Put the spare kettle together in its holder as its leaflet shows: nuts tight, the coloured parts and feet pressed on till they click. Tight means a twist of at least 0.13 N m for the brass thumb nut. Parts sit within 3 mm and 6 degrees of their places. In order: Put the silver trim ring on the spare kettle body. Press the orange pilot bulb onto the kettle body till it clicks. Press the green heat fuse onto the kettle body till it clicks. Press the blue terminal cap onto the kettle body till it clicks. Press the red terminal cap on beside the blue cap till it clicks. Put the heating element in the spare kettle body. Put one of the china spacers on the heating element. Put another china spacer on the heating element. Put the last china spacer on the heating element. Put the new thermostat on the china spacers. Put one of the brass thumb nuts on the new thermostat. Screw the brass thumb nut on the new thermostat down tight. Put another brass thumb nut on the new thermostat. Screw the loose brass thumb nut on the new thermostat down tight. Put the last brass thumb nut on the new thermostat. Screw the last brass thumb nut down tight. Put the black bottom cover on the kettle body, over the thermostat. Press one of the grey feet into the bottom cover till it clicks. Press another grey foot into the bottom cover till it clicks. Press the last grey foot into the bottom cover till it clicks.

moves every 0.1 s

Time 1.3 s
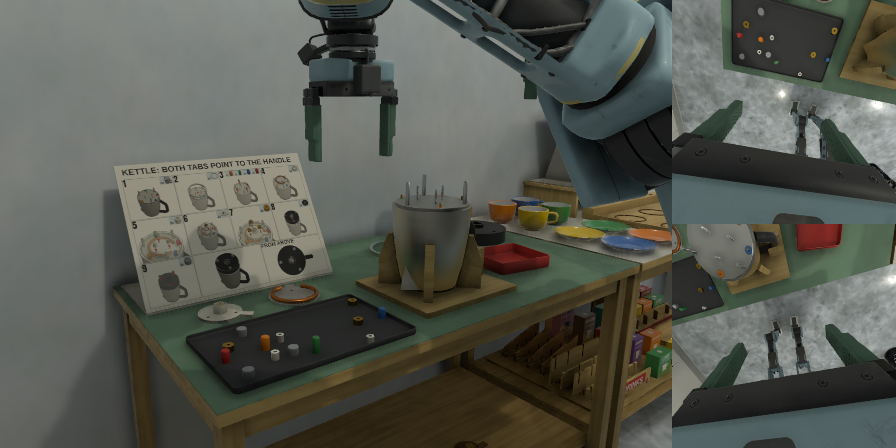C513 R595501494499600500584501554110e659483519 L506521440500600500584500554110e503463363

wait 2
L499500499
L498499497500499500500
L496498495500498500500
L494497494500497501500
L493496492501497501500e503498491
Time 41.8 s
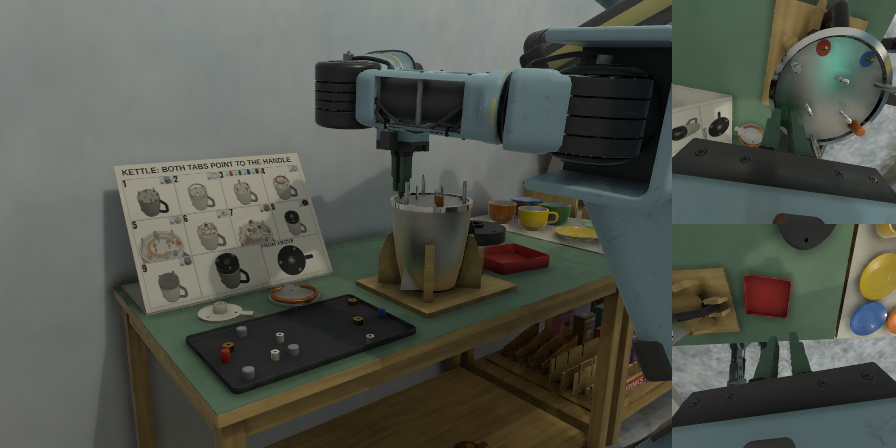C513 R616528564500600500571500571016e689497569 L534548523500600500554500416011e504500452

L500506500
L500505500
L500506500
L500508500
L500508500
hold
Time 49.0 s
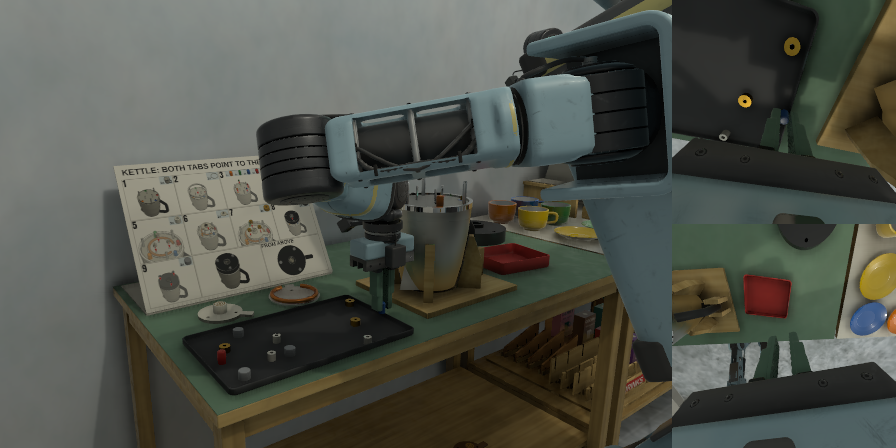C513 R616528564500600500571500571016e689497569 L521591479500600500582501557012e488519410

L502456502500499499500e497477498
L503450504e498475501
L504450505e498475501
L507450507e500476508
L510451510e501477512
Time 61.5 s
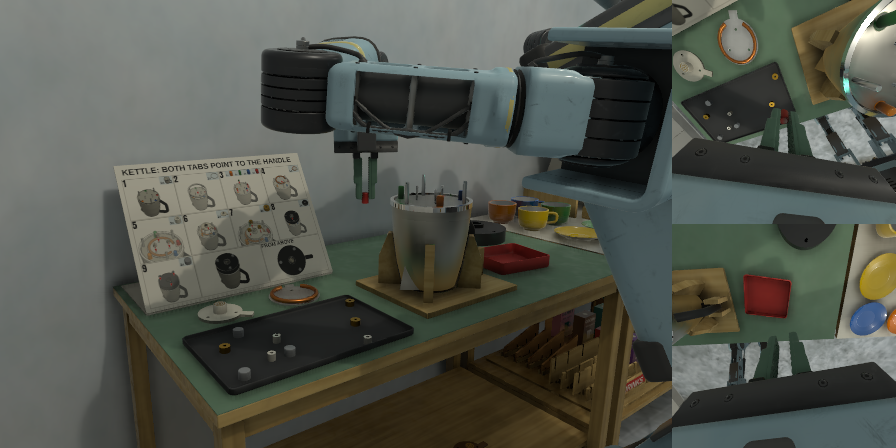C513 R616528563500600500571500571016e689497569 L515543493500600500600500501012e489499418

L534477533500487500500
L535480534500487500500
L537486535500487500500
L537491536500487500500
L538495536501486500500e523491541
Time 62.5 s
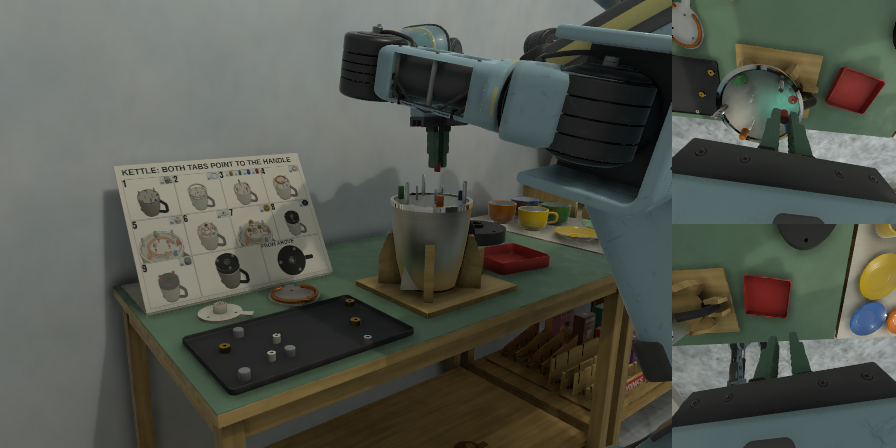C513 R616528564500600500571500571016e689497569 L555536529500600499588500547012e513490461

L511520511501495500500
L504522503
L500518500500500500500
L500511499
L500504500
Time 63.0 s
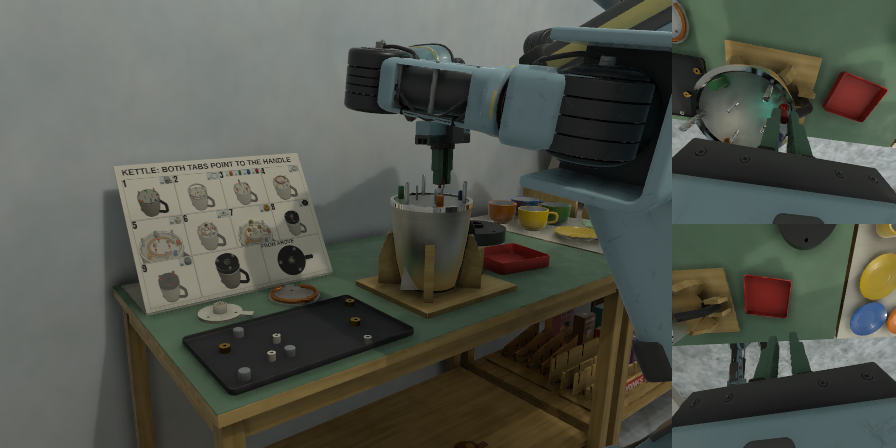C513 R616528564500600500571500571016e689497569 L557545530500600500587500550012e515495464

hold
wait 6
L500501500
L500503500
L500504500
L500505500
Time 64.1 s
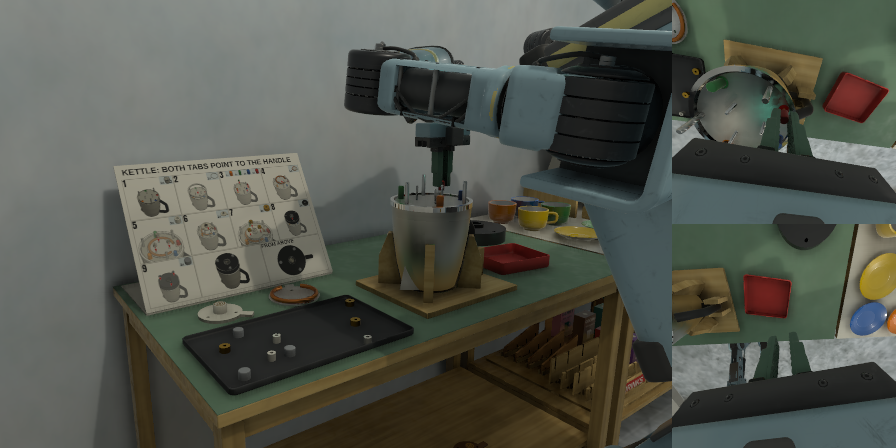C513 R616528564500600500571500571016e689497569 L557546530500600500587500550012e515496464

L500506500
L500506500
L500505500
L500506500
L500506500
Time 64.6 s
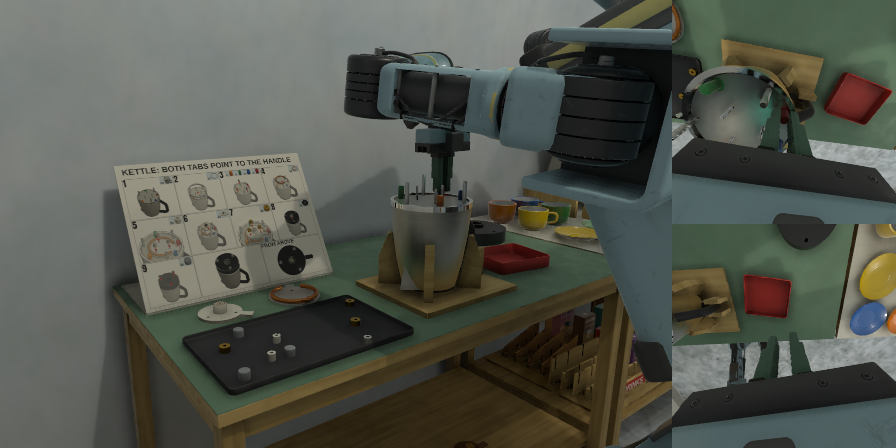C513 R616528563500600500571500571016e689497569 L557549530500600500587500550012e515497464

L500506500
L500508500
hold
hold
L499504500500500500515
L499501500500500500509
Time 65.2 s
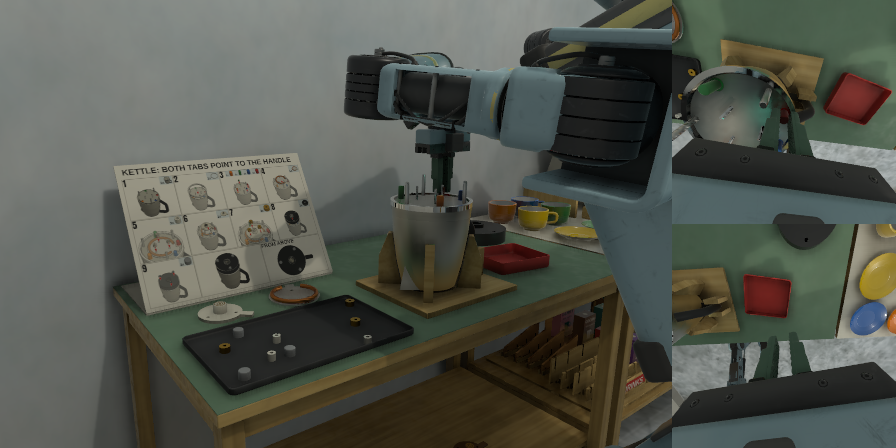C513 R616528563500600500571500571016e689497569 L557549530500600500587500550020e515498464

hold
hold
hold
L500499500
hold
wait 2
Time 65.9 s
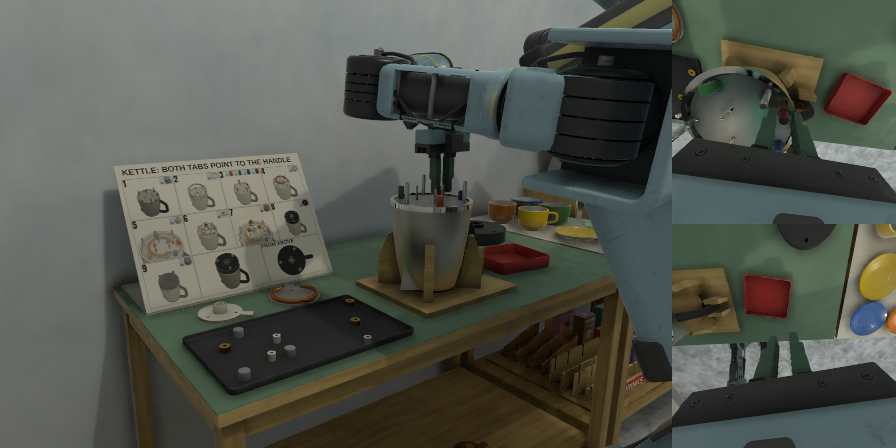C513 R616528564500600500571500571016e689497569 L557549530500600500587500550021e515498464

L500490500e502492501
L499478500e502484499
L495467498
L487465496500501500500
L471476491500503500500
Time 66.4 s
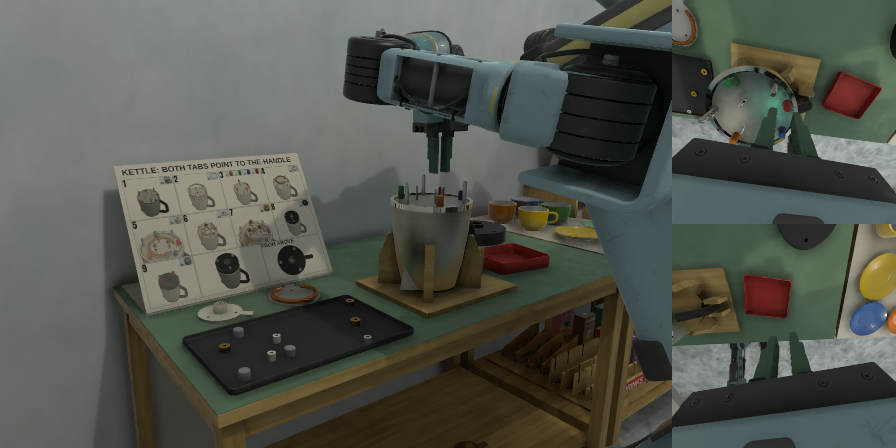C513 R616528564500600500571500571016e689497569 L554537529500600500587500549021e514490462

L457491487500505500540
L450499484499505500540
L450501484499505500540e479501474
L451501484500505500540
L451501484500505500540
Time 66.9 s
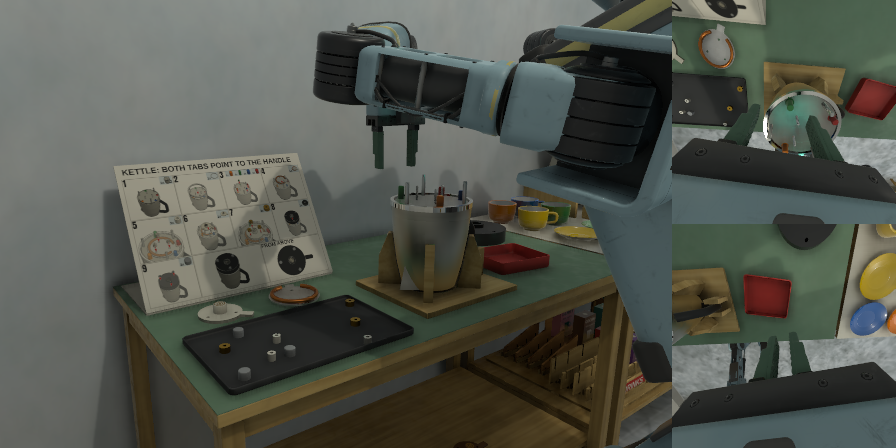C513 R616528563500600500571500571016e689497569 L529535522500600500591500541072e503491449

L451504484500505500538
L452510485500504501500
L455520486500504501500
L459529487500504500500e490512483
L465536488500504500500
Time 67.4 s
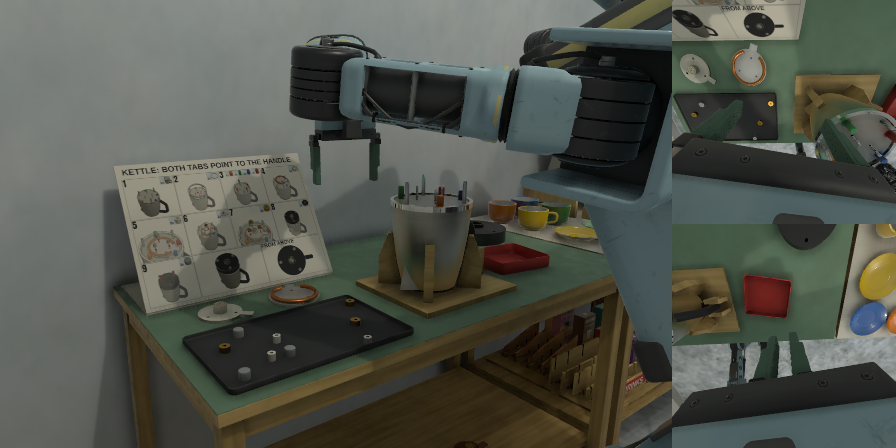C513 R616528564500600500571500571016e689497569 L504543515501600500594500533110e495497438

L469539490500503501500
L471544490499503501500
L472542491500503501500
L472543490500502500500
L473542490500502500500
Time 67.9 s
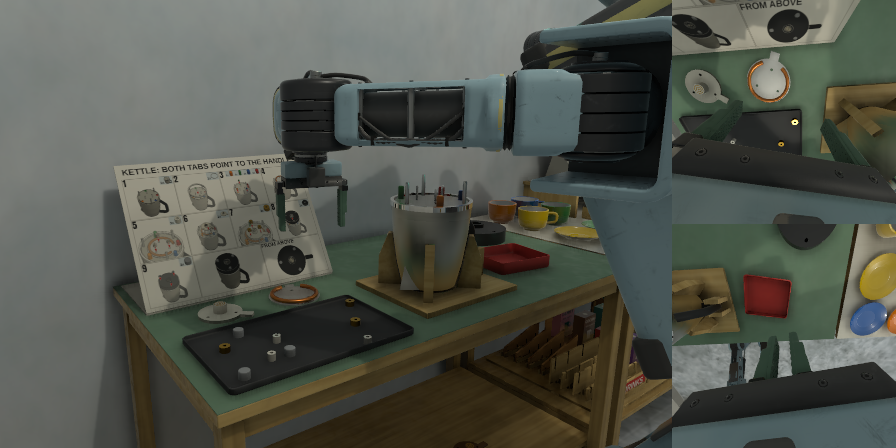C513 R616528564500600500571500571016e689496569 L487565510500600499596500528110e493508432

L475540491500503501500e499516495
L479537493e500514497
L487529496e501513499
L495521498e501510500
L499511499500501500500
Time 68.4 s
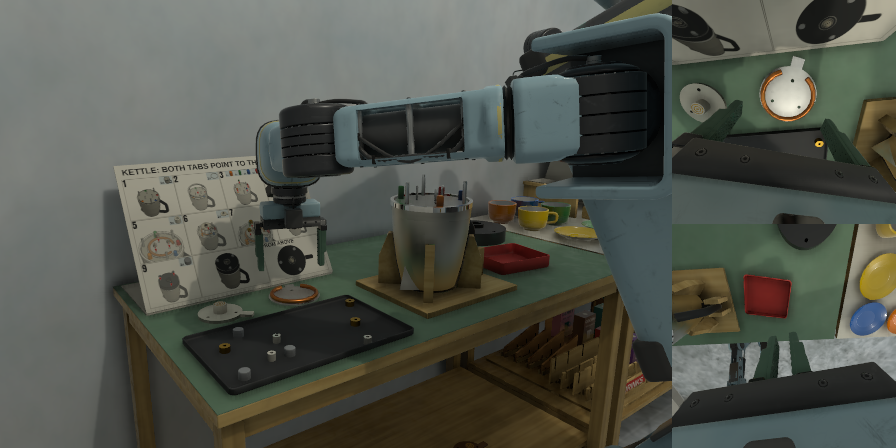C513 R616528564500600500571500571016e689497569 L478583507500600499597500525110e493516432

hold
hold
hold
hold
L501509502
L502518504
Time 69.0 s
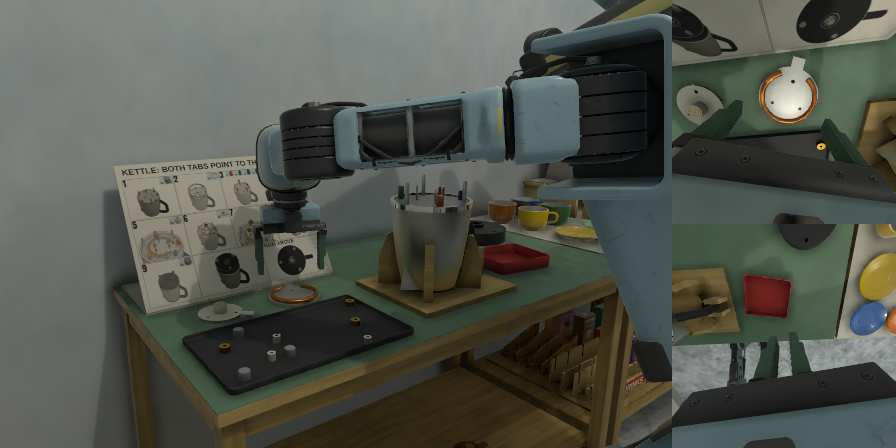C513 R616528563500600500571500571016e689497569 L478585507500600500597500525110e493517432

L502524505500501500500
L502525506
L502522504
L501516501
L500508500
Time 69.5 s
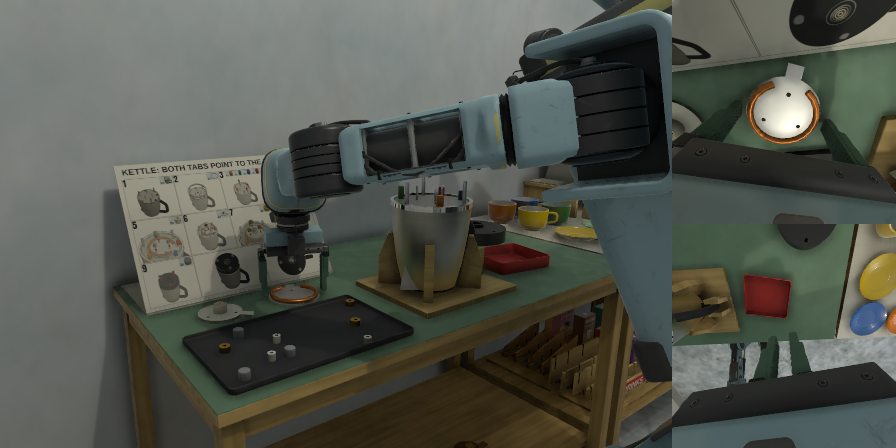C513 R616528564500600500571500571016e689497569 L479596510500600500597500524110e496524436

hold
hold
L500500500500500500483
hold
hold
hold
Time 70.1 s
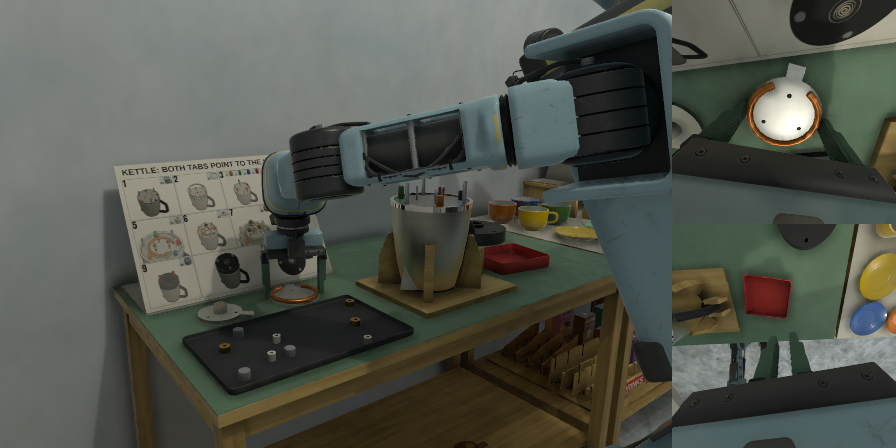C513 R616528564500600500571500571016e689497569 L479597510500600500597500524099e496524436

hold
hold
L500490500500500500490
L501478500500501500500
L505465502500503500500e495479495
L512457503500506500500e495475495
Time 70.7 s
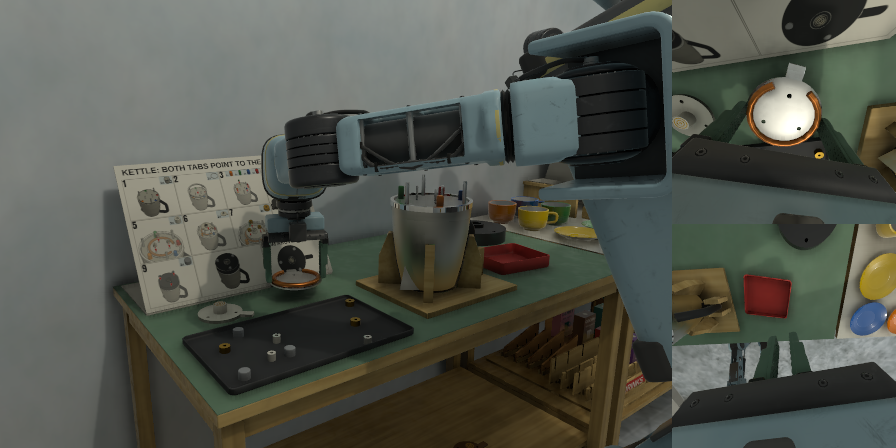C513 R616528563500600500571500571016e689497569 L481586510500600500598500520099e494519435

L519454503500509500500e495476495
L524456503500512499500e496479496
L527456504500514499500e498479499
L528454505500514499500e500478501
L527455504500513499500e501479503
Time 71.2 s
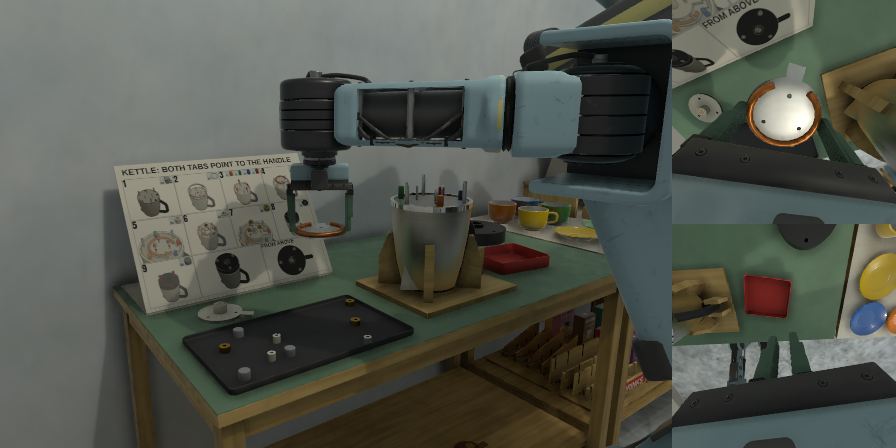C513 R616528564500600500571500571016e689497569 L495562511500600500600500497099e493507433

L527456504500513499500e502480505
L527456504500514500500e503480506
L527456505500514500500e505479509
L528457504500514499500e506478509
L529461504500515499500
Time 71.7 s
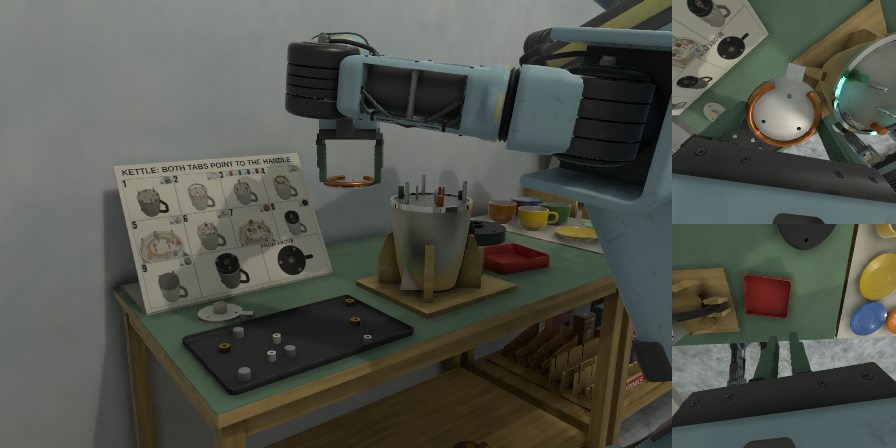C513 R616528564500600500571500571016e689497569 L509538512500600500596500471099e495496436

L532477504500516500500
L535491505500517500500
L536499505500518500500
L536500504500518500500
L536500504500518499500
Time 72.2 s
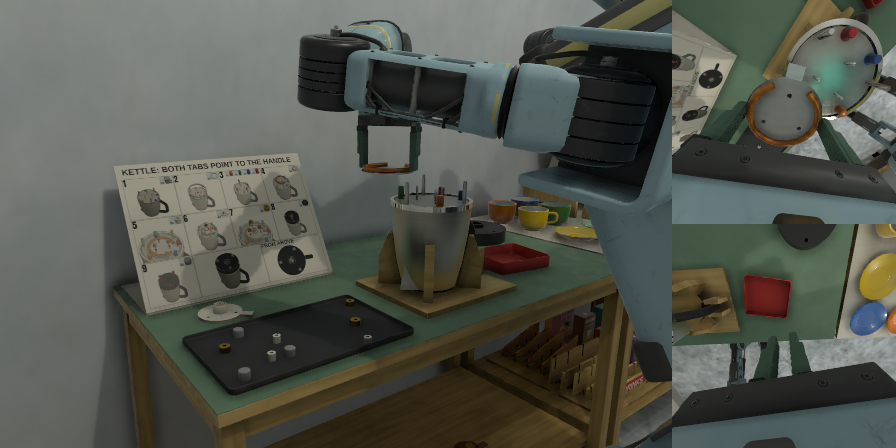C513 R616528564500600500571500571016e689497569 L528534514499600500581500441099e498493443

L536500504500518499500e509498515
L536500504500518500500e511496517
L535500504500518500500e511496516
L530505504500515499500e509502514
L523509503500512499500
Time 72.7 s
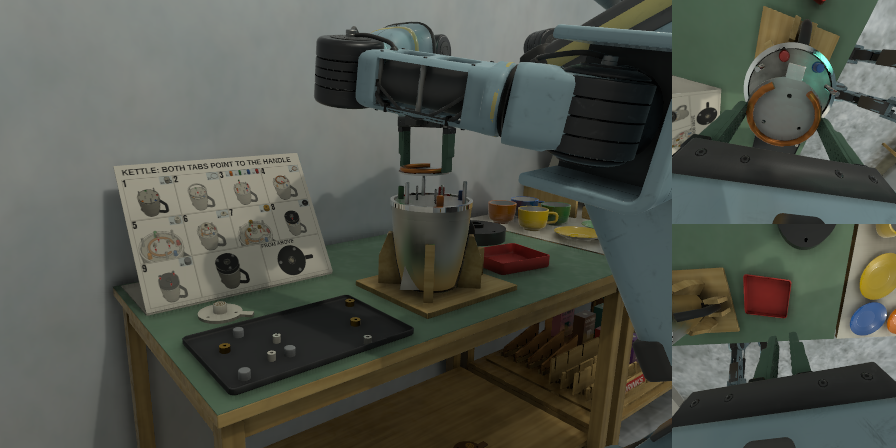C513 R616528564500600500571500571016e689497569 L546536516500600500559500419099e504492451

L514514502500507500500
L506515501
L501510500
hold
hold
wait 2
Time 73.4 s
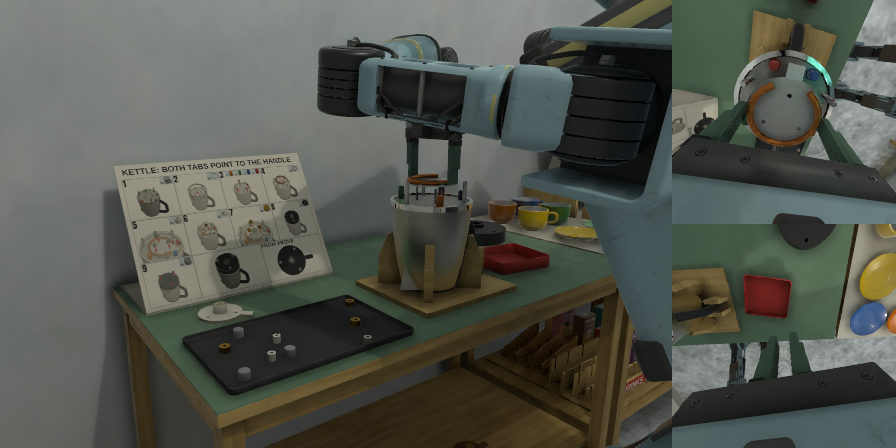C513 R616528564500600500571500571016e689497569 L549541516500600500556500417099e505495453

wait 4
L500501500
L500503499
L501505499
L500505499
L500505500
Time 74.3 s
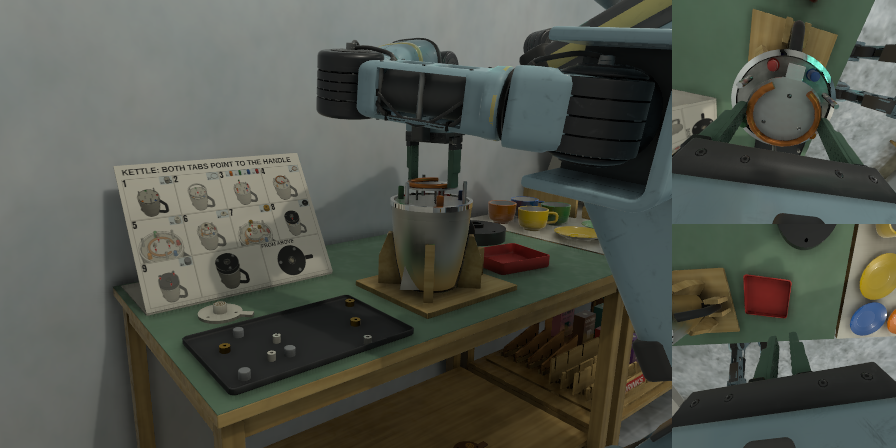C513 R616528564500600500571500571016e689497569 L549543516500600500556500417099e504496453

L500505500
L500506500
L500506500
L500506500
L500505500
